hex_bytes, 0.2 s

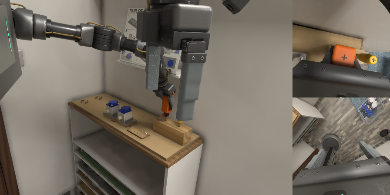R 34 104 291, 0 100 0, 32 0 -95, 110. L 129 383 963, 36 86 35, 70 0 -71, 42. Base. Camera 570, 2 35 94, 100 -5 0

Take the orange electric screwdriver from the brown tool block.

80080080080080080000084980571C7A58588AAB60800800800
